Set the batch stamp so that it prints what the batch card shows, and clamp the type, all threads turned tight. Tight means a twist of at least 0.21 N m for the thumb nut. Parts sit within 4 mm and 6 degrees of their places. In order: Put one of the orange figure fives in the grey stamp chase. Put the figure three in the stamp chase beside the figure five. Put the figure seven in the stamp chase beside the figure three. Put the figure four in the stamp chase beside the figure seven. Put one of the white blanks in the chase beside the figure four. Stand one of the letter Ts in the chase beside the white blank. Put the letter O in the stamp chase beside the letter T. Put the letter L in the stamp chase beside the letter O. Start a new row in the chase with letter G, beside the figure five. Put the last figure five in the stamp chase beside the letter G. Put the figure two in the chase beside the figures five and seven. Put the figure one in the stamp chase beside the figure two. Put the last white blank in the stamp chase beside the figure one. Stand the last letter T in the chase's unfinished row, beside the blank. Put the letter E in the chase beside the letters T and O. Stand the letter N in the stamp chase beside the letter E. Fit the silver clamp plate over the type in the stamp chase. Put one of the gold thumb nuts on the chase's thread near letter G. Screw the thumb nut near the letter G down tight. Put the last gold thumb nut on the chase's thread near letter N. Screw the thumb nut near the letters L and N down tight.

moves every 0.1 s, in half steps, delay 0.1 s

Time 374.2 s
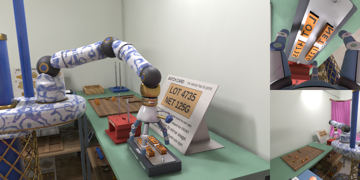C510 R512587453493600498405492468141t500418646i566538646m434538647e476498519

R504464542502466501500i489494500m510494500
R504466561504450499500i489494500m509495500
R505466570506442500500i489494500m510494500
R507464572506440502500i489494500m510494500e484458552
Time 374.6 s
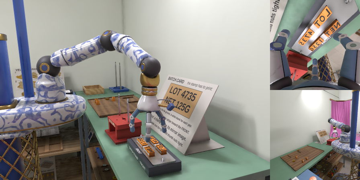C510 R513579462494600498416494446121t500419647i553531646m445532647e474489526

R508464575506438502500i489494500m510494500
R507464577504438501500i490494500m510494500
R508464575504438499500i490494500m510494500
R508464575506438500500i490494500m510494500
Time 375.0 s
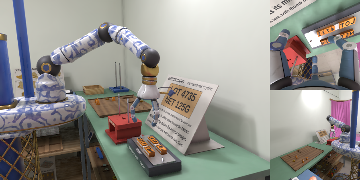C510 R515570480495600498454496411100t500419646i539523646m458524647e467476539

R508464575506438502500i490494500m511494500
R508466575504440501500i490494500m511494500
R508468568504446499500i496497500m510495499
R505472557504452499500i496498500m505497499e477476524
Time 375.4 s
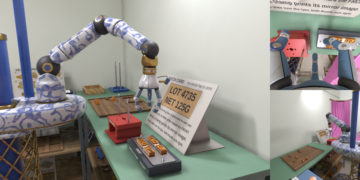C510 R516563494495600499494498400084t500419646i528517647m469518647e462470544

R504478542502464501500t500511502i496498499m504498499
R503486529502476501500t500524502i486492495m512493495
R501492515502488501500t500513499i499499500m501499500
R501498504t500510498
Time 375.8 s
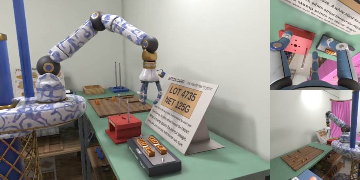C510 R517558504496600499523500403058t500435649i519511644m480512644e458465548

R502500501500500500500t500508499
Rt500514500i503502501
Rt500515500m499501501
Rt500512500
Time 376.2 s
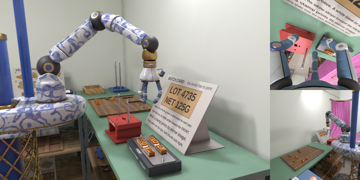C510 R517558504496600499524500403058t500445647i524514646m476514646e458465548

Rt500512499
Rt500512500
Rt500512500 B500502500
Rt500509500i499500500m501499499 B500510500
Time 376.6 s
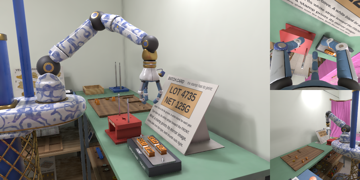C510 R517558504496600499524500403047t500463647i524514646m475514647e458465548

Rt500509497i487492495m514492494 B499520501
Rt500502500i501500500m500499500 B499530501
Rt500503499i498498499m503498499 B499537501
Rt500500502i507504503m493504503 B499544501
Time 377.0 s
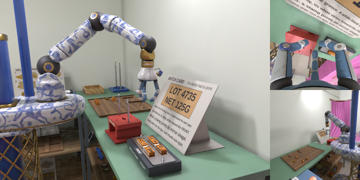C510 R514558512496600499524500403030t500472645i518510644m482510644e455465556

B499548501
Ri504502501 B499550501
B499548501
B499545501
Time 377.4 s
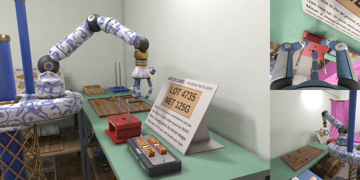C510 R507558532496600499524500403040t500472647i524514647m476514647e448465575

B499539501
B499532501
B499522501
B500512500
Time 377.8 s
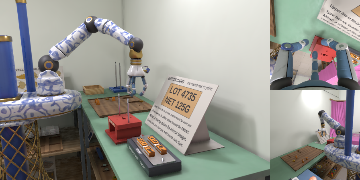C510 R501558548496600499524500403041t500472647i525514647m476514647e442465591

hold
hold
hold
hold
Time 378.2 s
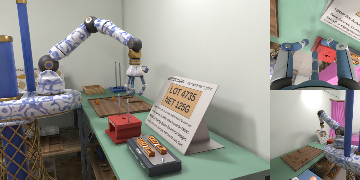C510 R501558551496600499524500403041t500472647i525514647m476514647e441465594

hold
R501500503
R500504517500494500500
R502508537500486500500
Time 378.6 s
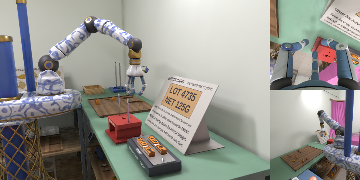C510 R501559552496600499526500403041t500472647i525514647m476514647e441465595

R505512563500478500500
R508518586503470499500
R508522601503464499500
R508524607502462501500
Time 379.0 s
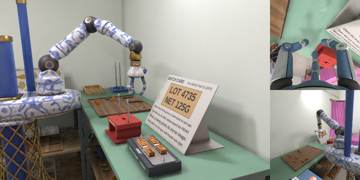C510 R502563569497600499546501411041t500472647i525514647m476514647e438464601

R510524610502462501500
R509526610503460499500
R510526610503460499500e491516543
R510526610503462499500
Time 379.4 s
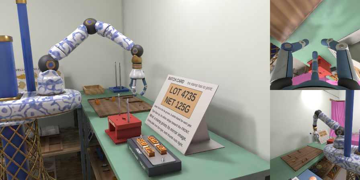C510 R504568590497600499567501426041t500472647i525514647m476514647e436466607

R510526610503462499500
R508524607503462499500
R508524609501460498500
R510526610501460498500
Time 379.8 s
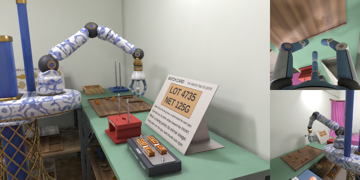C510 R506573614498600499586502448041t500472647i525514647m476514647e436471616

R509526610503462499500
R510524608503462499500
R510524610503462499500
R510526610503462499500
